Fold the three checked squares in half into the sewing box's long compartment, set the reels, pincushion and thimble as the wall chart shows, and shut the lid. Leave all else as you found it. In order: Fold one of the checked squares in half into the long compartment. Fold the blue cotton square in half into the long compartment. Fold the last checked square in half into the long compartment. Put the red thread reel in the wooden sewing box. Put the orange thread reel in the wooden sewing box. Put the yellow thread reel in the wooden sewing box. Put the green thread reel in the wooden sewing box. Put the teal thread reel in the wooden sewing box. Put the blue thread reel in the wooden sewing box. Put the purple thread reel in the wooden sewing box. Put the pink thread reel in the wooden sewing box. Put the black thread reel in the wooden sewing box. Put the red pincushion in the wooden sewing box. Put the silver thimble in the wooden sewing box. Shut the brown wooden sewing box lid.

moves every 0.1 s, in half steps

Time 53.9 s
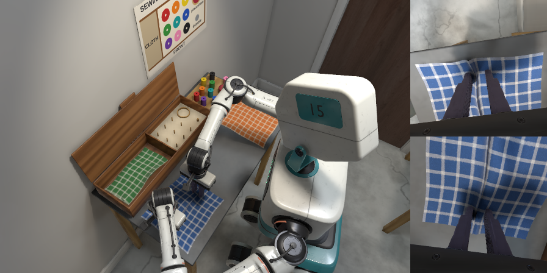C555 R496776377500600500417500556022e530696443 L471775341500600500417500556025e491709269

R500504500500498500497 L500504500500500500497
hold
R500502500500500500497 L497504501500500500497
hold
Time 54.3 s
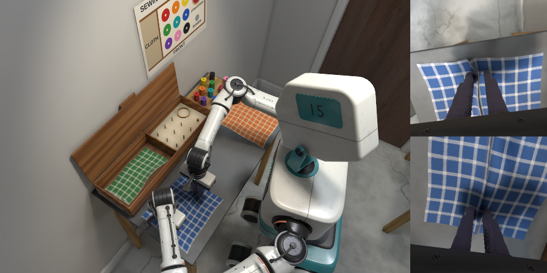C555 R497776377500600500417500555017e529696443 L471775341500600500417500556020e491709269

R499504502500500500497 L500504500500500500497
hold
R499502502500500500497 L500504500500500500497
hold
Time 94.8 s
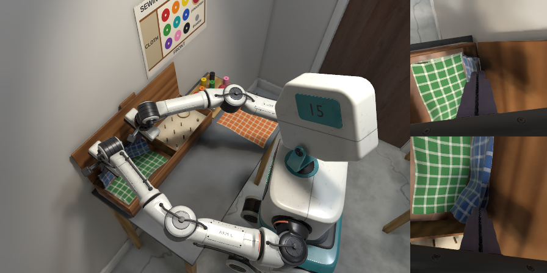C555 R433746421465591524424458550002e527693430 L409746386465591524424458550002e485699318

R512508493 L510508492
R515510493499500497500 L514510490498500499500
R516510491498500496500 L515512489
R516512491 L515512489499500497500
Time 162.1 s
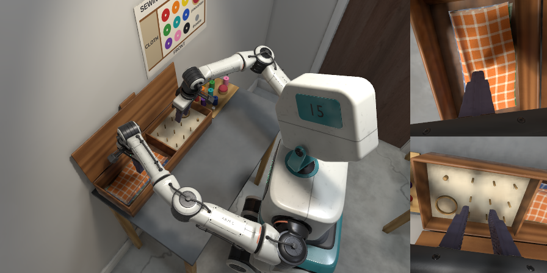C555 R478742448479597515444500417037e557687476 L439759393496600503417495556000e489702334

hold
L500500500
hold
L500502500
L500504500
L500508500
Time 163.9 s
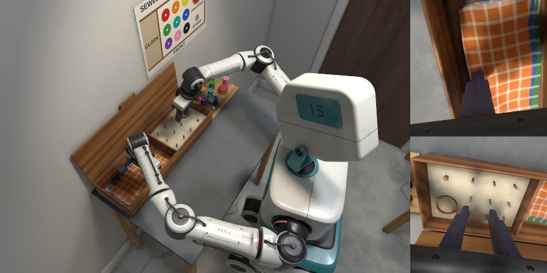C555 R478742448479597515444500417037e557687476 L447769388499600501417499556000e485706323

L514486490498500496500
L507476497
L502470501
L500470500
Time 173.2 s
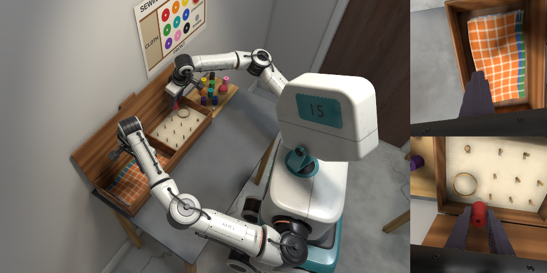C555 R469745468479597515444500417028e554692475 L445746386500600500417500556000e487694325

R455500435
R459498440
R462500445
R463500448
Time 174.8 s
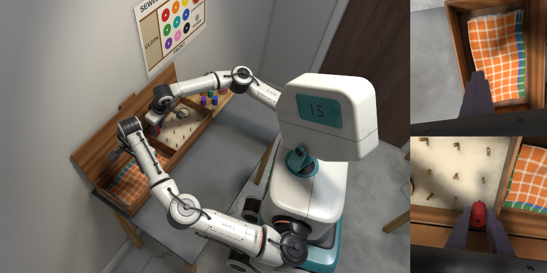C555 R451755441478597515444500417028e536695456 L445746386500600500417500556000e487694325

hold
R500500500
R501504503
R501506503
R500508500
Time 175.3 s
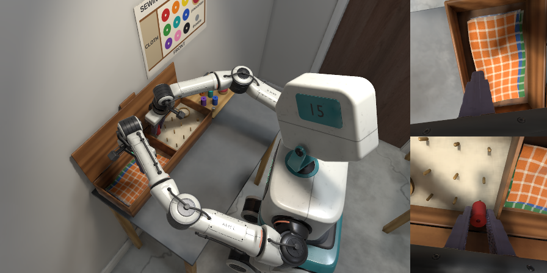C555 R451756441478597514444500417028e537696456 L445746386500600500417500556000e487694325

R498508499
R500508500
hold
hold
hold
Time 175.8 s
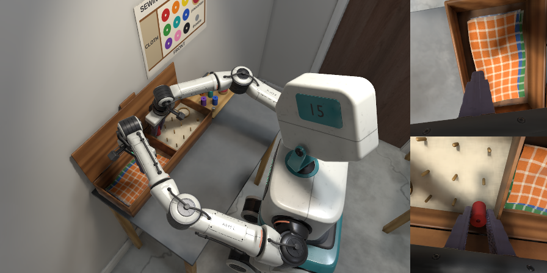C555 R451757441478597515444500417028e536696457 L445746386500600500417500556000e487694325

R500504500
R500508500
R500510500
R500510500
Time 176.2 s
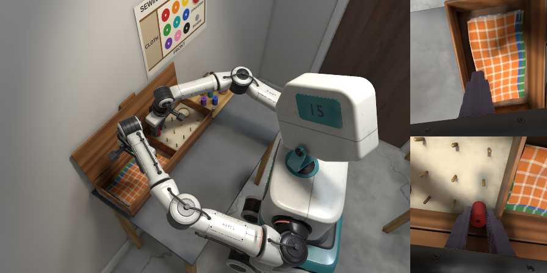C555 R451759441478597514444500417028e536697457 L445746386500600500417500556000e487694325

R500510500
R500508500
R500506500
R500506500
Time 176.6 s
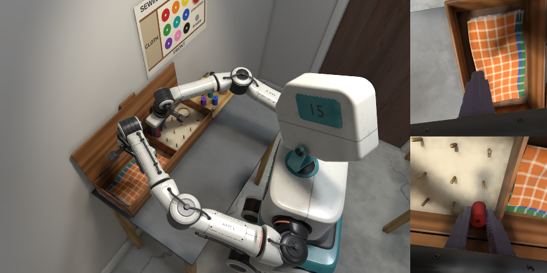C555 R451761441478597514444500417028e536698457 L445746386500600500417500556000e487694325

R500506500
R500504500
hold
hold
R500502500
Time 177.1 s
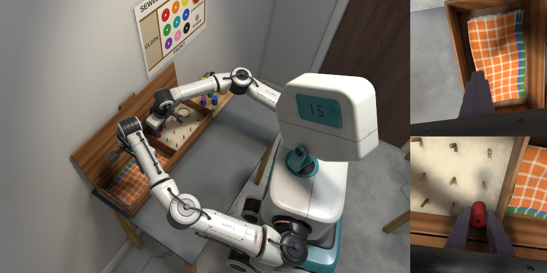C555 R451761441478597514444500417028e536698457 L445746386500600500417500556000e487694325

R500504500
hold
hold
R500500500500500500507
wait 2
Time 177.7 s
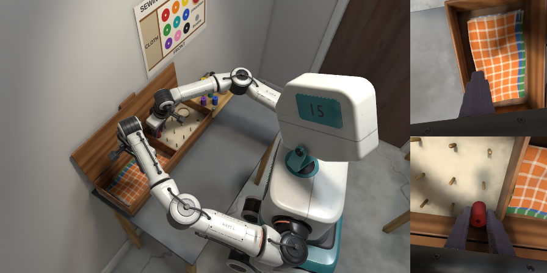C555 R451762441478597514444500417035e536699457 L445746386500600500417500556000e487694325

hold
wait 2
R500494500
R500486500
R500474500
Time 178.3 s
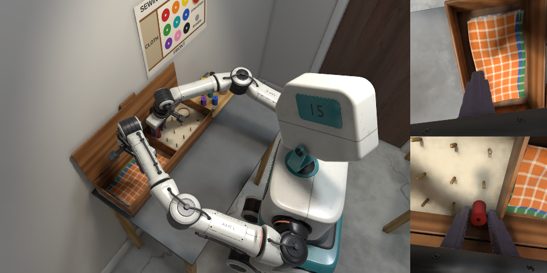C555 R451760441478597515444500417035e536698457 L445746386500600500417500556000e487694325

R500466500
R500458500
R502454504
R515458520
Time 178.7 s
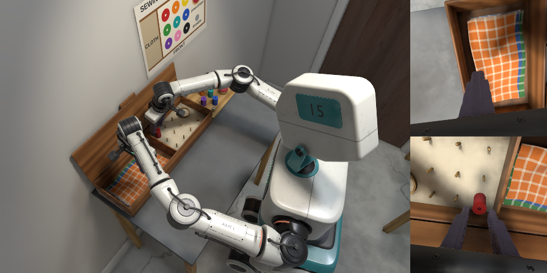C555 R451751442478597514444500417035e537694456 L445746386500600500417500556000e487694325

R529468542
R539482560 L499500502
R546496570
R552500577 L500500500
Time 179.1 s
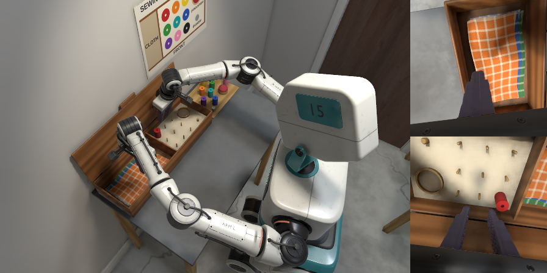C555 R460747454478596515444500417035e545692467 L445746386500600500417500556000e487694326

R555500579
R555500579e559500552
R552500579e560500546
R552500579
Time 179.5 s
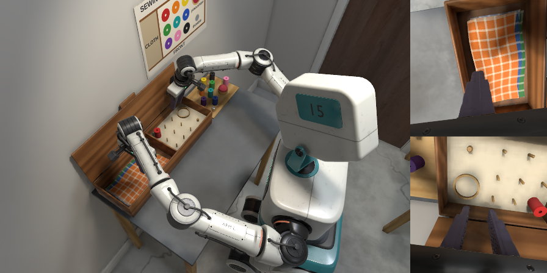C555 R472747472478596514444500417035e559692479 L445746386500600500417500556000e487694326

R554500581
R553500578
R551500574
R547500569
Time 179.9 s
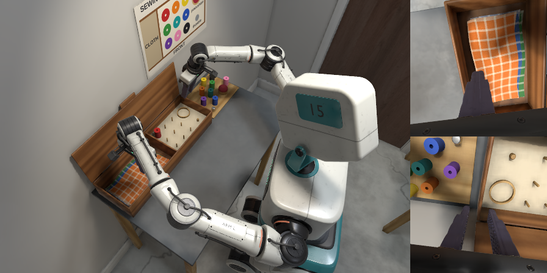C555 R484747489478597514444500417035e572695487 L445746386500600500417500556000e487694326

R544500567
R540500561
R537502556
R535504551
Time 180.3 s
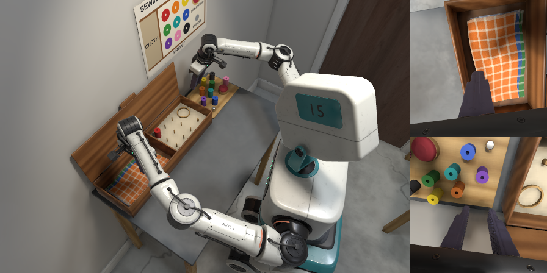C555 R493747503478597514444500417035e581698491 L445746386500600500417500556000e487694326

R532510546
R526520537
R518528527
R510532517
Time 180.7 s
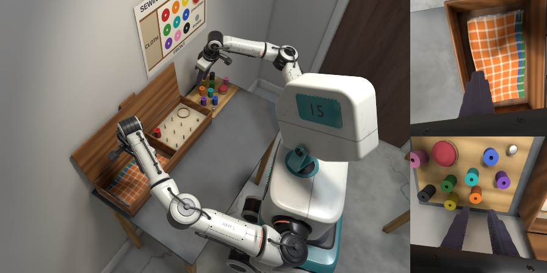C555 R499750510478597514444500417035e587700493 L445746386500600500417500556000e487694326

R506532509e511504502
R502530504
R502524501
R502518501
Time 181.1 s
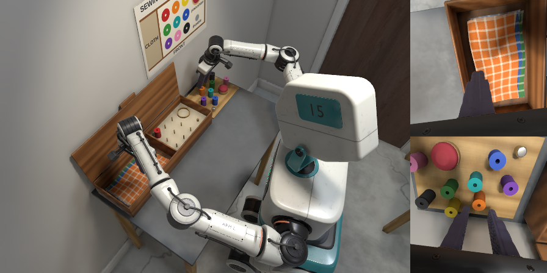C555 R500758512479597514444500417035e588702493 L445746386500600500417500556000e487694326

R500512500
hold
R500502500
hold
hold
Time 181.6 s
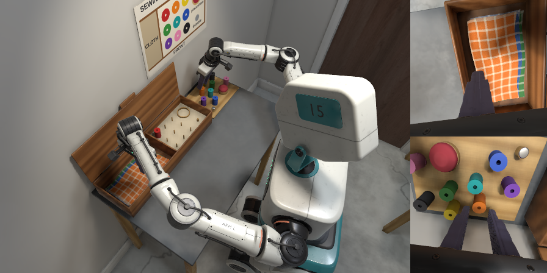C555 R500759512479597514444500417035e589702493 L445746386500600500417500556000e487694326

R500506500
R500512500
R500518500
R500522500
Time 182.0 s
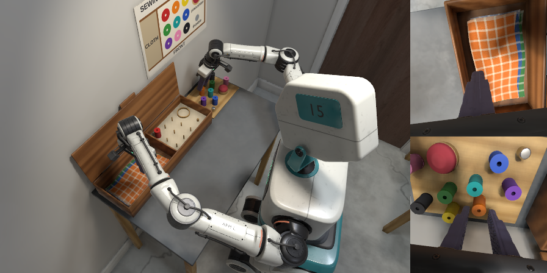C555 R500762512479597514444500417035e589703494 L445746386500600500417500556000e487694326

R500524500
R500524500
R500522500
R498518499
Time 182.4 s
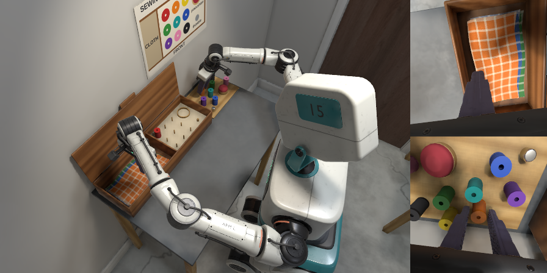C555 R500767512479597514444500417035e589705494 L445746386500600500417500556000e487694326

R498514499
R500510500
R500506500
hold
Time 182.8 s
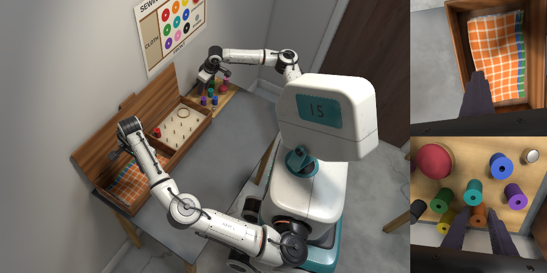C555 R500769512479597514444500417035e589706494 L445746386500600500417500556000e487694326

hold
hold
R500498500500500500497
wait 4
R500500500500500500497
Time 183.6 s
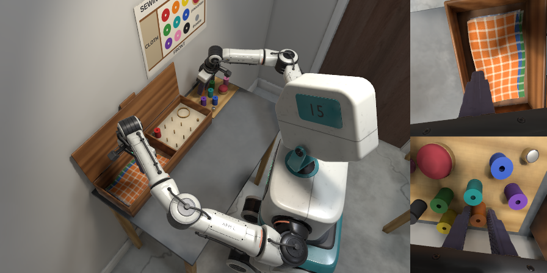C555 R500769512479597514444500417032e589706494 L445746386500600500417500556000e487694326

R500500500500500500497
R500500500500500500497
R500500500500500500497
R500500500500500500497
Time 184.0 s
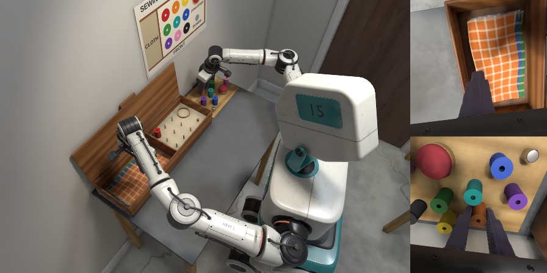C555 R500769512479597514444500417027e589706494 L445746386500600500417500556000e487694326

hold
R500500500500500500497
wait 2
R500494500
R500486500
R500476500
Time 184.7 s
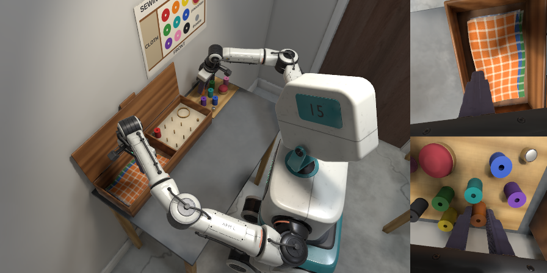C555 R500767512479597514444500417026e589705494 L445746386500600500417500556000e487694326

R500470500
R500462500
R500452500
R498442496
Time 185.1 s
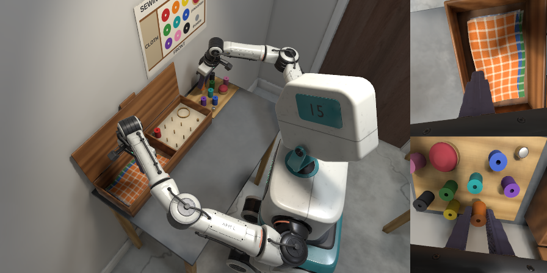C555 R500757512478597514444500417026e588703494 L445746386500600500417500556000e487694326

R494438491
R483440476
R470448455e470470487
R456470436e458472483
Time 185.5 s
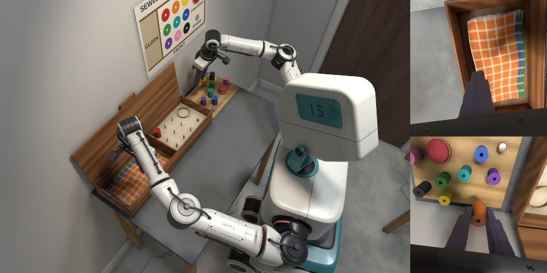C555 R495745505478597514444500417026e584697492 L445746386500600500417500556000e487694326

R447490425
R446500419
R446500419
R446500419
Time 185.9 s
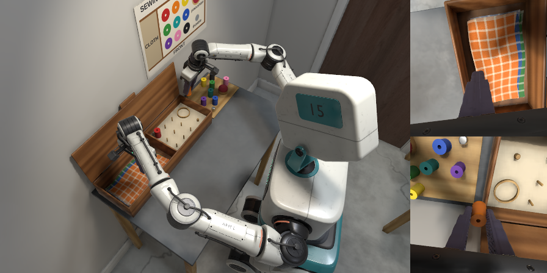C555 R482745487479597515444500417026e572694487 L445746386500600500417500556000e487694326

R447500422
R450500427
R454500432
R458500437
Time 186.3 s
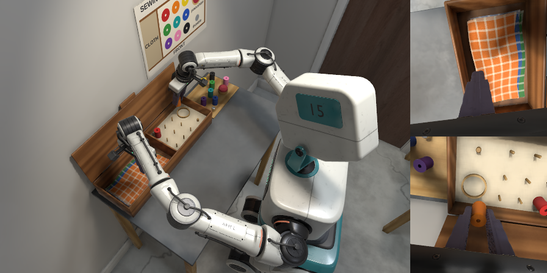C555 R471745471479597515444500417026e559692479 L445746386500600500417500556000e487694326

R459500440
R461500444e460492463
R466500447e466490465
R468500454
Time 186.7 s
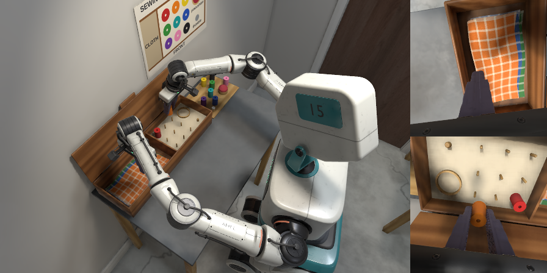C555 R463745459479597515444500417026e550691471 L445746386500600500417500556000e487694326

R472504459
R477514467
R483522476
R490528486
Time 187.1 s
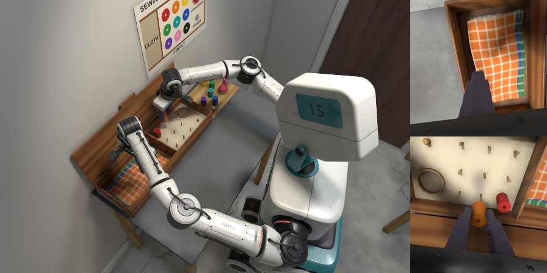C555 R458748452479597515444500417026e544692465 L445746386500600500417500556000e487694326

R498530496
R500526500
R500520500
R500514500
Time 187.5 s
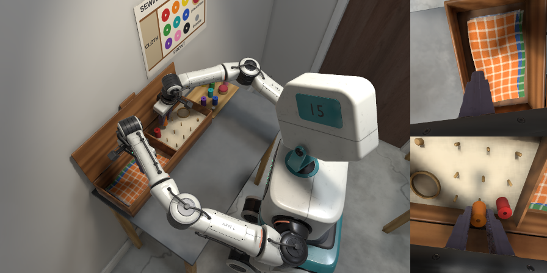C555 R458753452479597515444500417026e544694466 L445746386500600500417500556000e487694326

R500510500
hold
R500502500
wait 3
R500502500
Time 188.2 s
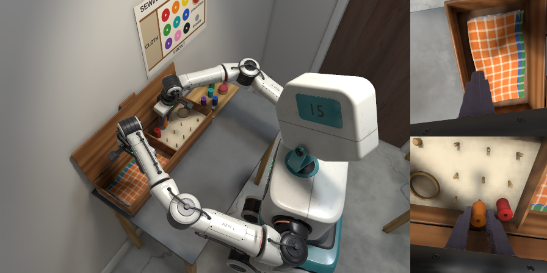C555 R458755452478597515444500417026e544695466 L445746386500600500417500556000e487694326

R500504500
R500506500
R500508500
R500510500
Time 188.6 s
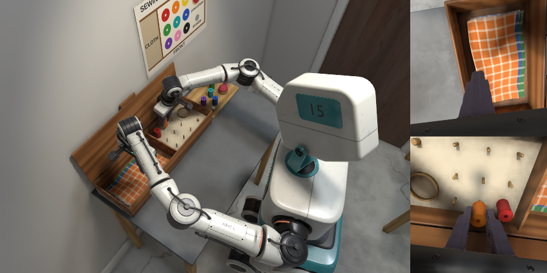C555 R458756452478597514444500417026e544695467 L445746386500600500417500556000e487694326

R500510500
R500510500
R500510500
R500510500
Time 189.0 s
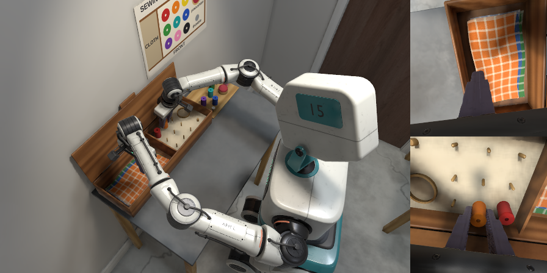C555 R458758452479597515444500417026e544697467 L445746386500600500417500556000e487694326

R500510500
R500508500
R500506500
R500506500
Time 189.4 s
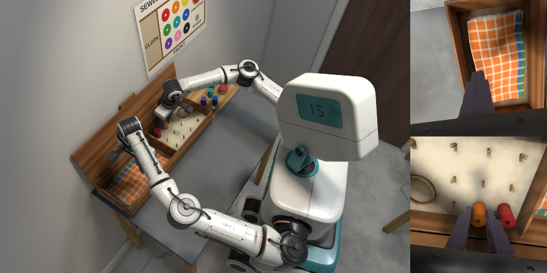C555 R458760452478597515444500417026e544697467 L445746386500600500417500556000e487694326

R500506500
R500506500
hold
R500502500
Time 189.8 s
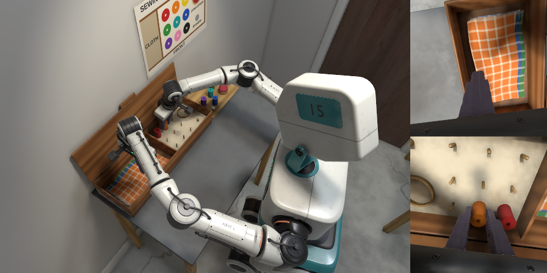C555 R458761452478597515444500417026e544698467 L445746386500600500417500556000e487694326

hold
hold
hold
R500500500500500500508
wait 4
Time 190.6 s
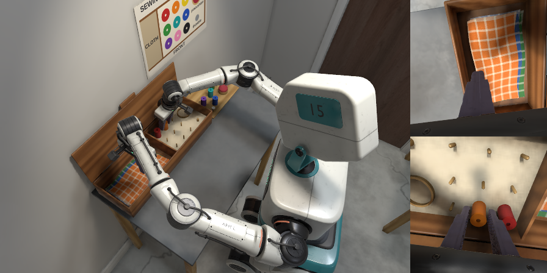C555 R458762452478597515444500417034e544698467 L445746386500600500417500556000e487694326

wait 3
R500494500
R500486500
R500476500
R500466500
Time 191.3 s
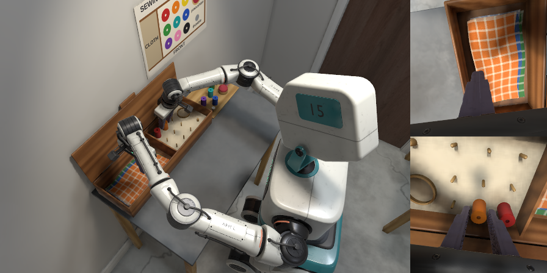C555 R458759452479597515444500417034e544697467 L445746386500600500417500556000e487694326

R500456500
R504452505
R515458525
R526470547
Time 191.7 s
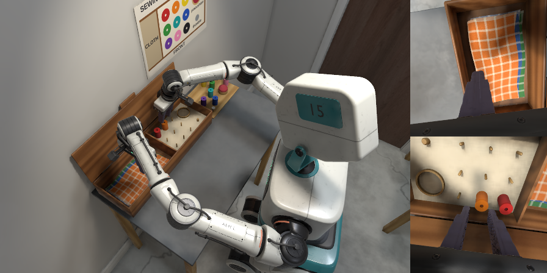C555 R460749454478597515444500417034e545693467 L445746386500600500417500556000e487694326

R535486565
R543496575
R547500580
R547500583
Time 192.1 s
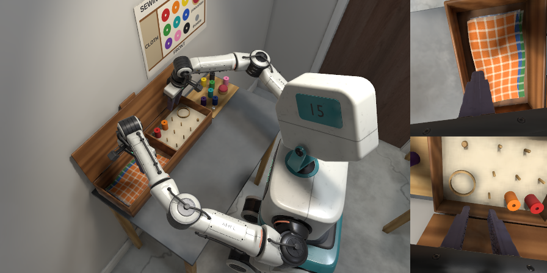C555 R469747470478597514444500417034e556693477 L445746386500600500417500556000e487694326

R548500586e556502538
R549500584
R547500583
R547502583
